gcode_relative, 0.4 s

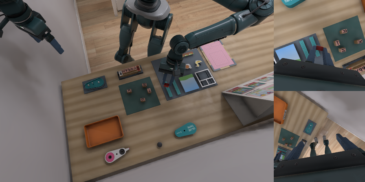R 567 -103 1104, 0 0 -100, 0 -100 0, 110. L 387 358 883, 36 9 -93, 23 -97 0, 23. Base. Camera 707 397 1532, -30 -22 -93, -50 87 -4

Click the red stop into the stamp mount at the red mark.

T2 G91 G1 X-23.5 Y-112.2 Z-0.2 A0.1 B-0.1 C-34.6 S14.1
